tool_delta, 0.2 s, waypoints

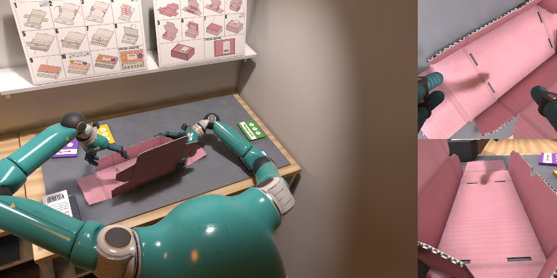R -54 971 903, -76 38 -53, -57 0 82, 126, tips 0 -90 135, 12 91 136, -12 84 140. L -248 892 780, 32 91 26, 94 -33 0, 99, tips 0 59 146, 12 -57 147, -12 -58 147. Base. Camera 1024, 9 69 72, 99 -13 0

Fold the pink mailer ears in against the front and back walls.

R499500500t500505503i500493503m500492504 L481466486486510524513t500508500i500491500m500492500 B500500500
